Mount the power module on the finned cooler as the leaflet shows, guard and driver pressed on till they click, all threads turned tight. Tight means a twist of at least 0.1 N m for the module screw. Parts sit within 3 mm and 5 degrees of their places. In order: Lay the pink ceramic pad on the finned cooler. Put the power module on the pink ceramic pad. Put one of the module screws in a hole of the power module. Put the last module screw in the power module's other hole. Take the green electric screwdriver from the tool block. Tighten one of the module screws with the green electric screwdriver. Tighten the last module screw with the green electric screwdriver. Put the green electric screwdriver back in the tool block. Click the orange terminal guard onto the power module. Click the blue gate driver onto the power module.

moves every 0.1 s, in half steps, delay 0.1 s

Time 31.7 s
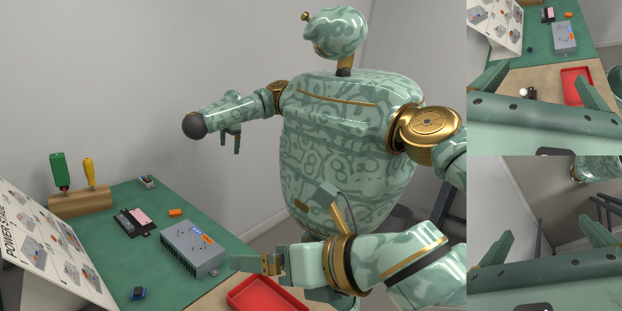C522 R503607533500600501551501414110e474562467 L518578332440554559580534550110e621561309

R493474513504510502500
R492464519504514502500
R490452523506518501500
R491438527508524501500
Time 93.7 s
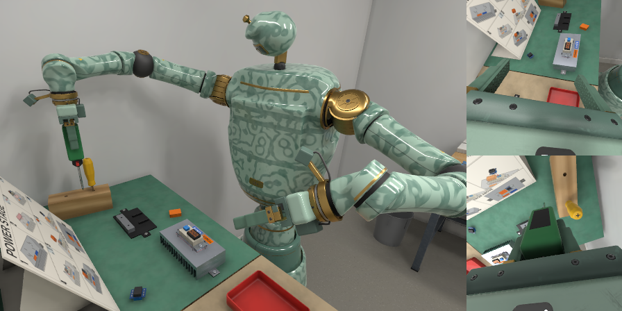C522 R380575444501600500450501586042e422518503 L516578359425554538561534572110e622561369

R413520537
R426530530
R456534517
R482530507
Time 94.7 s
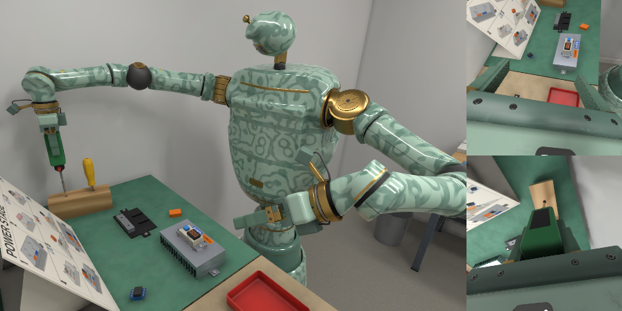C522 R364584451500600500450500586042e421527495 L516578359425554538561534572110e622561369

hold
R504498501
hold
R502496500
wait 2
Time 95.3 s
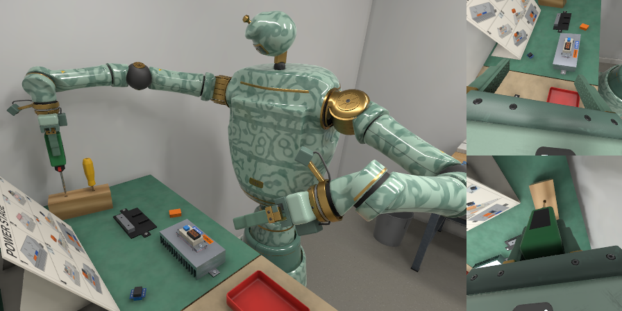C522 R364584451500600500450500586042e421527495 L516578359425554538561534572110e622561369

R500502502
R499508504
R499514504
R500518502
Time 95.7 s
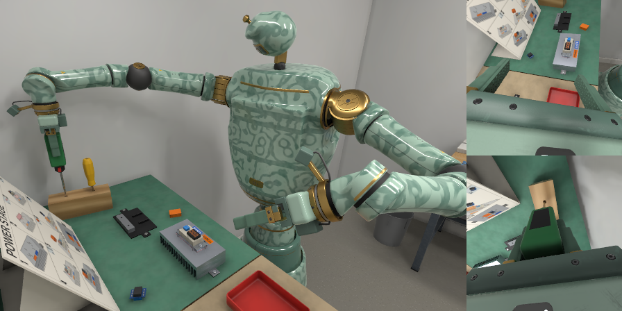C522 R364585451500600500450500586042e421528495 L516578359425554538561534572110e622561369

R502524500
R502532500
R502546502
R500554502
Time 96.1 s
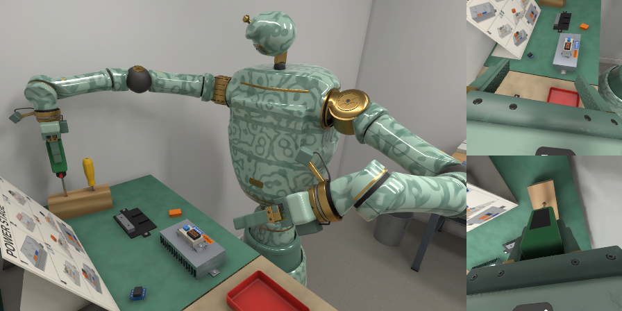C522 R364592451500600500449500586042e420532496 L516578359425554538561534572110e622561369

R500548500
R502532500
R502514500
hold
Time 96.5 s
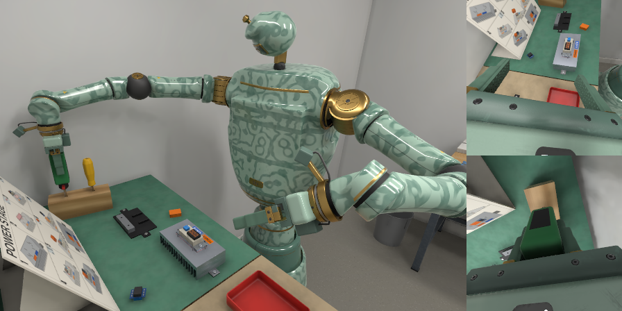C522 R364602451500600500449500586042e420536495 L516578359425554538561534572110e622561369

hold
R502498500500500500520
hold
hold
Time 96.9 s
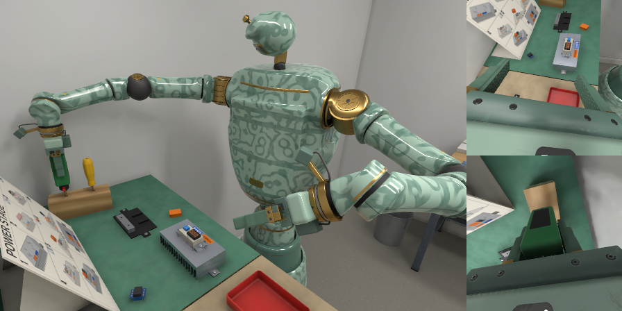C522 R364602451500600500450500586062e420536495 L516578359425554538561534572110e622561369

hold
R500496502
R500480502
R500462500
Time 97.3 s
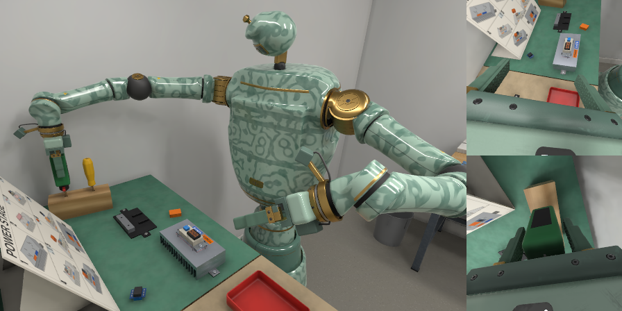C522 R364601451500600500449500586062e420535495 L516578359425554538561534572110e622561369

R502440500
R502424500
R502422502
R507434497
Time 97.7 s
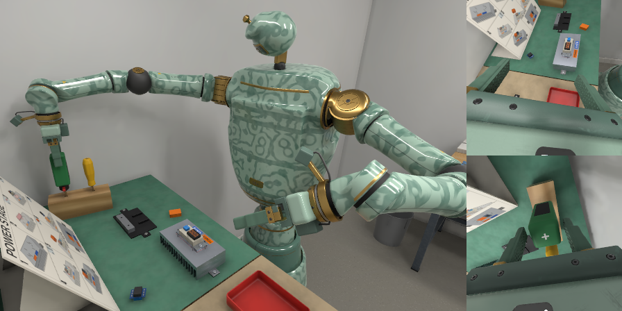C522 R364588451500600500450500586062e421528496 L516578359425554538561534572110e622561369

R530454472500502500500
R558476449500502502488
R578492439500502502500e503468515 Le502500500
R589504443500504502500
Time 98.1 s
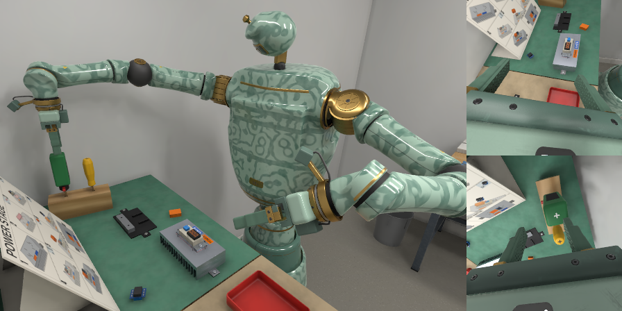C522 R372580444499600500450500587050e422521497 L516578359425554538561534572110e622561369

R594514450498506502500
R597518457498506502500
R599522467498506502500
R601526476498506502500
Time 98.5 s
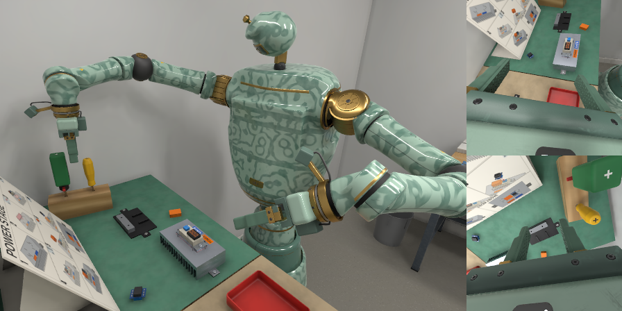C522 R392583434497600499454499589050e422519501 L516578359425554538561534572110e622561369

R601530486498508502500
R601534496498508502500
R601536507498506502500
R599538514498506502500
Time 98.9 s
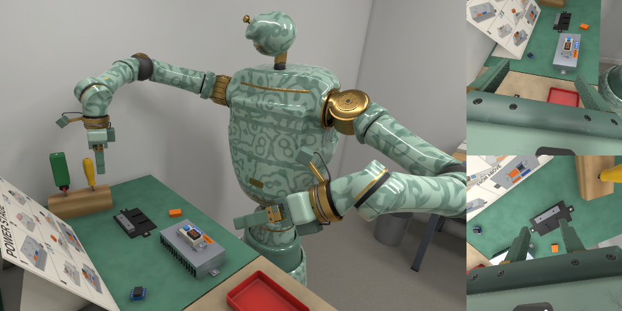C522 R413590431495600498459500591050e421520503 L516578359425554538561534572110e622561369

R597542524498506502500
R593544534500506502500
R586548540500506502500
R580552545500506502500e495518505
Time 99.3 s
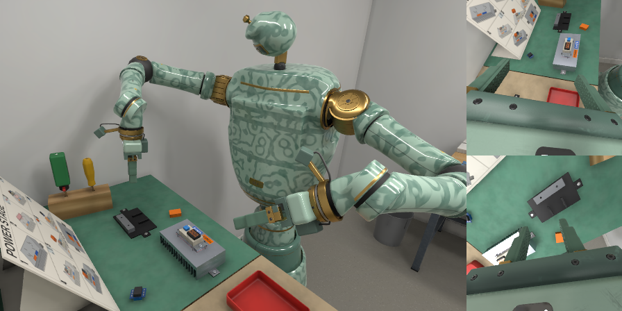C522 R434599437492600497463500593050e420523505 L517578359425554538561534572110e622561369

R576558548498506502500e495522503
R569564551499506504500
R559572551500506502500
R548580547500506502500
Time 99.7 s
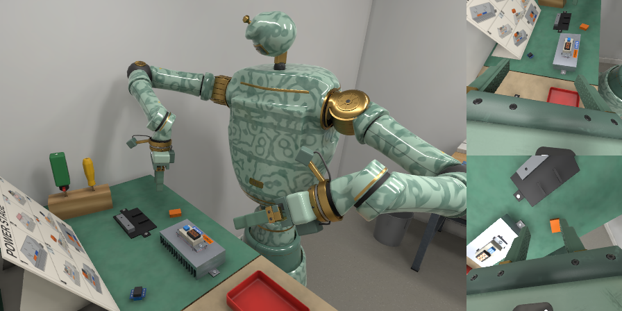C522 R449612447489599496467500594050e419530504 L517578359425554538561534572110e622561369

R532582535
R520578523500502500500
R510562512e500536488
R503544505e502524488
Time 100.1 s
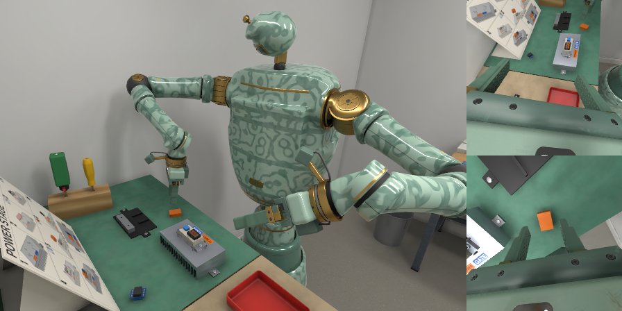C522 R455629454489599497469500595050e419540501 L517578359425554538561534572110e622561369

R502522502
hold
hold
R500498500
hold
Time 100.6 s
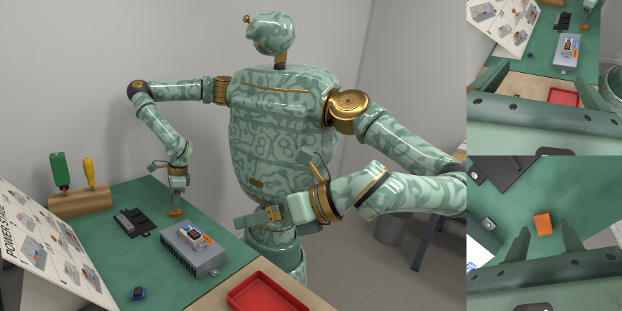C522 R456633454489599497469500595050e419542501 L517578359425554538561534572110e622561369

hold
R498500500
hold
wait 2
R504514499
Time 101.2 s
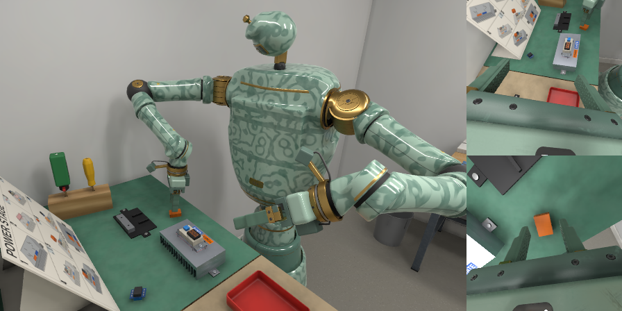C522 R455634454489599497469500595050e419542501 L517578359425554538561534572110e622561369

R506528499
R506534499
R504530499
R502518500
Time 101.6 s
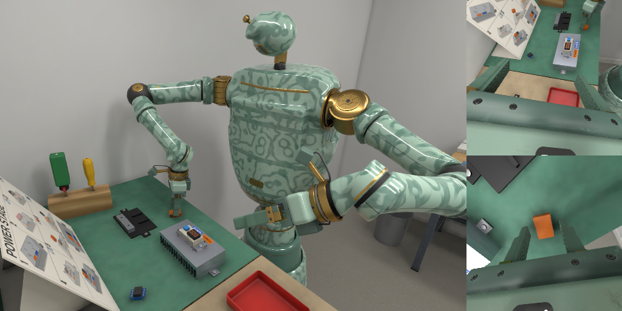C522 R456639453489599497469500595050e420546498 L517578359425554538561534572110e622561369

hold
hold
hold
R500500500500500500469
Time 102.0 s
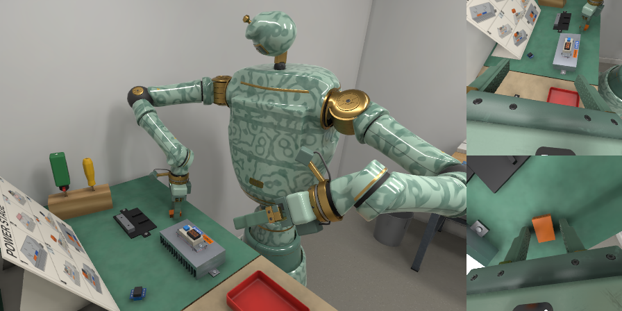C522 R456641454489599497469500595050e420547498 L517578359425554538561534572110e622561369

hold
hold
hold
R502488502
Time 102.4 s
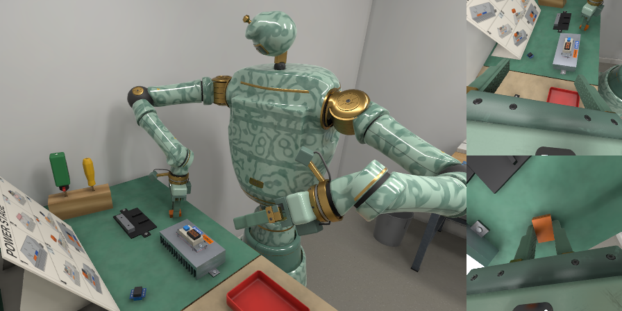C522 R456641453489599497469500595027e420547498 L517578359425554538561534572110e622561369

R500470502500498500500
R501450494500486500500
R507434485500468500500e499446496
R514428472500450500500e503436484
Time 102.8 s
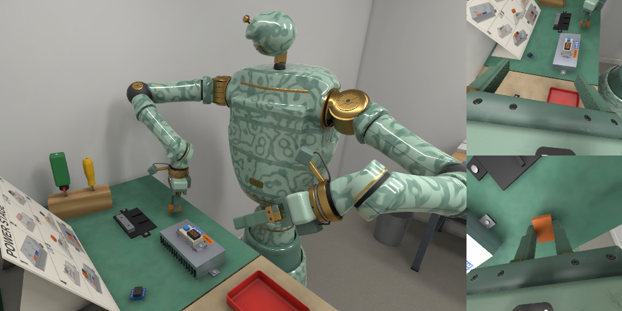C522 R457631452489599495458500591027e419540499 L516578359425554538561534572110e622561369

R520436461500436500500e507444477
R524448452500430500500e511448466
R526456444500428500500
R529464439500426500500
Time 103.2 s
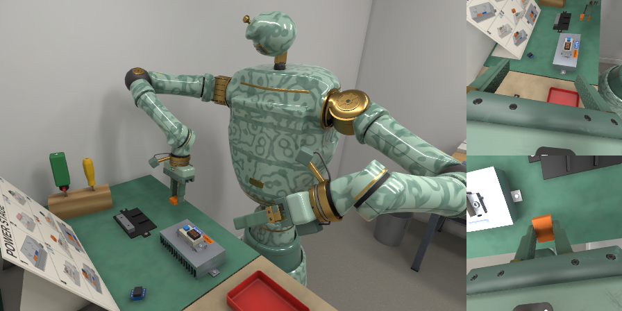C522 R462620442493599491420500560027e422528492 L516578359425554538561534572110e622561369

R532470435498426500500
R534476436498426498500
R534480434500426498500
R532484433500426500500
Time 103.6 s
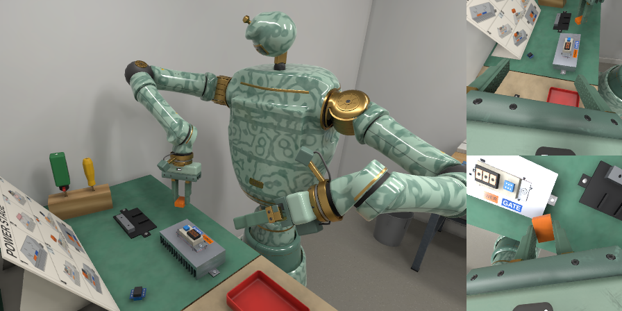C522 R468614428499599489400500509027e427524481 L516578359425554538561534572110e622561369

R532486433498426500500
R534490434498426500500
R534494436498426500500
R531506437498434500500
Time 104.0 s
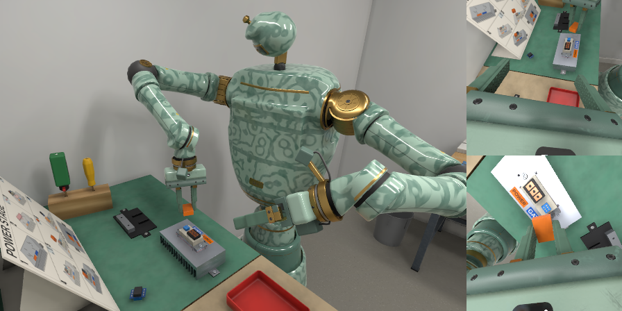C522 R475612414506599490410501456027e434523470 L517578359425554538561534572110e622561369

R529522441500446500500
R523534456500464500500
R511536478498482500500
R501528494
